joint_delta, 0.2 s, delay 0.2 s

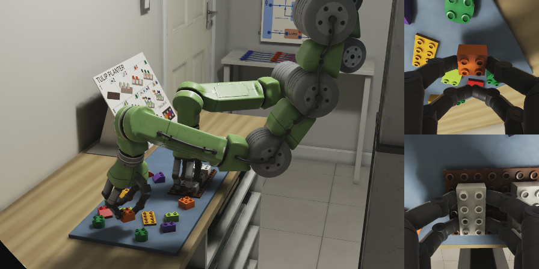R joints -36 -14 68 37 144 110 -90, 430 51 36, 2 0 -100, 0 -100 0, 25, tips 18 -20 145, 18 21 146, -18 21 145, -18 -20 145. L joints 23 4 16 90 151 127 -13, 513 305 74, 24 -20 -95, 63 77 0, 25, tips 19 20 146, 18 -20 147, -18 -4 141, -18 5 142. Torso joints 723. Base. Camera -14 1462 724, 26 -90 -34, -96 -28 1

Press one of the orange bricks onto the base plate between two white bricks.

R499499503500498506497506t500497500i500503500m500502500r500497500 L427456538540444573450485t500469484i500544474m500525484r500474484 B500500500
